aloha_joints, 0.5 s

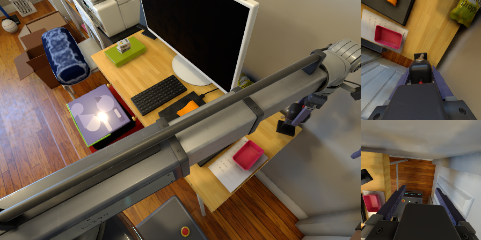R joints 0 124 158 0 -90 0, 732 -172 165, 0 0 -100, 0 -100 0, 80. L joints -9 132 148 0 -90 129, 723 60 165, 0 -1 -100, 86 50 0, 50. Torso joints 654. Camera 247 7 717, 27 44 -86, 79 -61 -7
[-0.160, 0.132, 0.148, 0.007, -1.568, 2.259, 0.62, 0.002, 0.124, 0.158, 0.000, -1.572, -0.002, 1.00, 0.654]

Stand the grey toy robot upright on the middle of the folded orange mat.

[-0.087, 0.091, 0.107, -0.003, -1.574, 2.021, 0.56, 0.002, 0.124, 0.158, 0.000, -1.572, -0.002, 1.00, 0.654]
